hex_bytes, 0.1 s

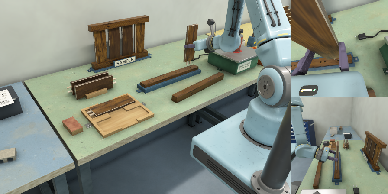R 255 433 1172, -55 34 76, 81 0 59, 62. Base. Camera 592, 1 53 84, 100 -2 0

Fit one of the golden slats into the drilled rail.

7A982A80F7FD80F800442800800800
